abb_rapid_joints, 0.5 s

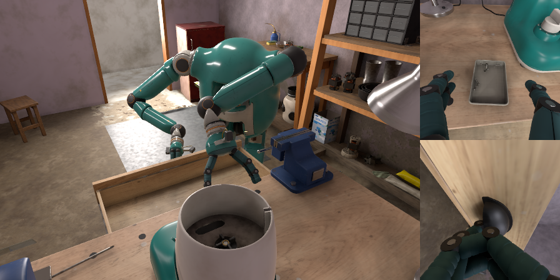R joints 26 60 -58 128 -48 -52 93, 436 -166 33, 91 29 -29, 28 9 96, 0, tips 0 5 136, 12 -31 60, -12 -31 58. L joints 128 36 -111 75 -111 77 20, 702 141 235, 59 46 -67, 62 -79 1, 126, tips 0 72 145, 12 -71 147, -12 -70 147. Torso joints 415. Camera 1330 284 737, -83 -27 -49, -30 95 -3
T_ROB_R: MoveAbsJ [26.4,59.9,-57.8,128.3,-47.5,-52.1,93.3], vmax, fine, tool0;
T_ROB_R: g_MoveTo 0.0;
T_ROB_R: Set_thumb [0.0,5.2,136.3];
T_ROB_R: Set_index [11.5,-31.2,59.8];
T_ROB_R: Set_middle [-11.5,-31.2,58.4];
T_ROB_L: MoveAbsJ [128.5,35.6,-110.7,74.9,-110.7,77.2,20.4], vmax, fine, tool0;
T_ROB_L: g_MoveTo 125.6;
T_ROB_L: Set_thumb [0.0,72.1,145.2];
T_ROB_L: Set_index [11.5,-70.9,146.8];
T_ROB_L: Set_middle [-11.5,-70.5,146.8];
Set_torso [415.2];

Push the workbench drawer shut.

T_ROB_R: MoveAbsJ [26.4,60.0,-57.8,128.5,-47.3,-52.1,93.2], vmax, fine, tool0;
T_ROB_R: Set_thumb [0.0,11.9,133.3];
T_ROB_R: Set_index [11.5,-5.2,27.8];
T_ROB_R: Set_middle [-11.5,-3.2,26.4];
T_ROB_L: MoveAbsJ [137.0,36.7,-106.4,82.7,-105.2,86.4,21.9], vmax, fine, tool0;
T_ROB_L: g_MoveTo 126.1;
T_ROB_L: Set_thumb [0.0,72.3,145.1];
T_ROB_L: Set_index [11.5,-71.6,146.9];
T_ROB_L: Set_middle [-11.5,-70.7,147.0];
